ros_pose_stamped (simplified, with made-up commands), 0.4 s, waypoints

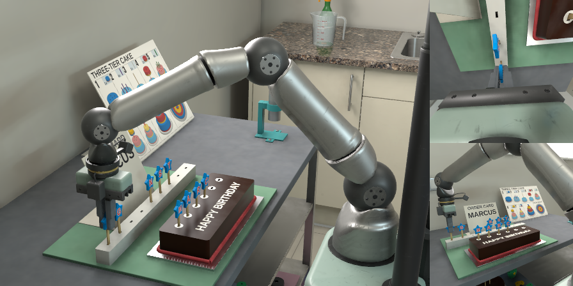R 550 291 976, 0 0 -100, -100 0 0, 7. Camera -115 1374 1688, 33 -86 -39, -93 -36 0
pose: {position: {x: 0.5502, y: 0.2905, z: 0.9764}, orientation: {x: 0.707, y: -0.708, z: 0.000, w: 0.001}}
gripper: {position: 0.0069}

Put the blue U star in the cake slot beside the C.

pose: {position: {x: 0.5377, y: 0.2778, z: 1.0307}, orientation: {x: 0.705, y: -0.709, z: 0.001, w: -0.001}}
gripper: {position: 0.0080}
